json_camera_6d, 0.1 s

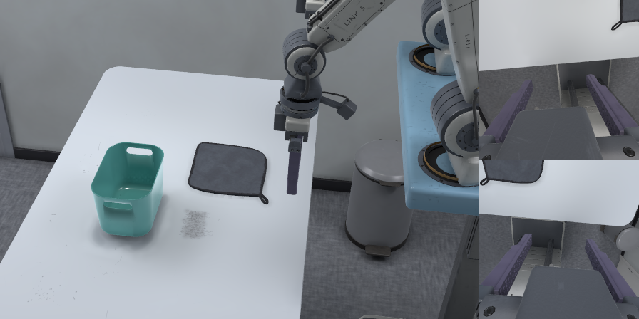R 161 -244 1635, -2 79 62, 14 -61 78, 80. L 99 22 1318, -2 79 62, 14 -61 78, 80. Camera 1063, 2 -79 -62
{"right": {"position": [0.161, -0.244, 1.635], "rotation": [-0.991, -0.099, 0.095, 0.136, -0.610, 0.781], "gripper": 0.080}, "left": {"position": [0.099, 0.022, 1.318], "rotation": [-0.991, -0.099, 0.095, 0.136, -0.610, 0.781], "gripper": 0.080}}

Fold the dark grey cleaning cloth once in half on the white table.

{"right": {"position": [0.161, -0.244, 1.635], "rotation": [-0.991, -0.099, 0.095, 0.136, -0.610, 0.781], "gripper": 0.074}, "left": {"position": [0.099, 0.022, 1.318], "rotation": [-0.991, -0.099, 0.095, 0.136, -0.610, 0.781], "gripper": 0.080}}
